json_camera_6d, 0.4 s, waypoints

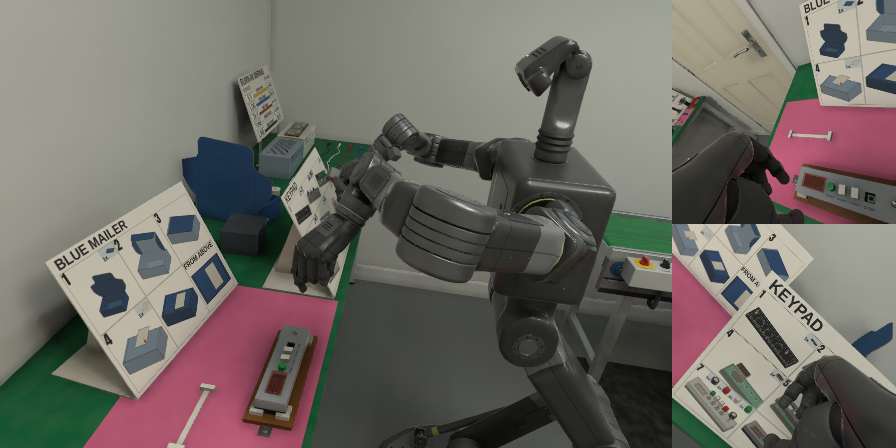R 40 -57 1283, -8 89 44, -100 -9 -1, 17, tips 15 24 124, 15 69 125, 6 44 74, -10 40 66, -22 39 60. L -41 108 893, -8 89 44, 82 -19 54, 17, tips 15 -25 124, 16 -69 125, 6 -44 74, -10 -40 66, -21 -39 59. Base. Camera 726, 8 -89 -44
{"right": {"position": [0.040, -0.057, 1.283], "rotation": [-0.035, 0.438, -0.898, -0.996, -0.091, -0.005], "gripper": 0.017, "thumb": [0.015, 0.024, 0.124], "index": [0.015, 0.069, 0.125], "middle": [0.006, 0.044, 0.074], "ring": [-0.010, 0.040, 0.066], "little": [-0.022, 0.039, 0.060]}, "left": {"position": [-0.041, 0.108, 0.893], "rotation": [-0.571, -0.405, 0.714, 0.816, -0.191, 0.545], "gripper": 0.017, "thumb": [0.015, -0.025, 0.124], "index": [0.016, -0.069, 0.125], "middle": [0.006, -0.044, 0.074], "ring": [-0.010, -0.040, 0.066], "little": [-0.021, -0.039, 0.059]}, "base": [0.000, 0.000, 0.000]}

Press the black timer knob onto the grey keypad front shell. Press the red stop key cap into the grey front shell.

{"right": {"position": [0.040, -0.058, 1.284], "rotation": [-0.035, 0.438, -0.898, -0.996, -0.091, -0.006], "gripper": 0.017, "thumb": [0.015, 0.024, 0.124], "index": [0.015, 0.069, 0.125], "middle": [0.006, 0.044, 0.074], "ring": [-0.010, 0.040, 0.065], "little": [-0.021, 0.039, 0.059]}, "left": {"position": [-0.040, 0.107, 0.893], "rotation": [-0.571, -0.405, 0.714, 0.816, -0.191, 0.545], "gripper": 0.017, "thumb": [0.015, -0.025, 0.124], "index": [0.015, -0.069, 0.125], "middle": [0.006, -0.043, 0.073], "ring": [-0.010, -0.040, 0.065], "little": [-0.021, -0.039, 0.059]}, "base": [0.003, -0.112, -0.023]}
